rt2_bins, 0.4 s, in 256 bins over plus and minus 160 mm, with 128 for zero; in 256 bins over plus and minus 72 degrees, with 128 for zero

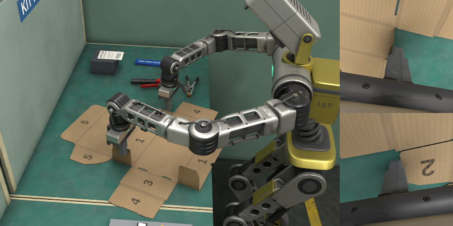R 492 -85 12, 0 0 -100, 21 98 0, 0. L 575 282 76, -1 -6 -100, 22 97 -6, 0. Base. Camera 236 1261 1028, 14 -78 -60, -98 -20 3

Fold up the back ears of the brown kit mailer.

0 128 128 128 128 128 128 253 118 84 100 128 128 128 255 128 128 128
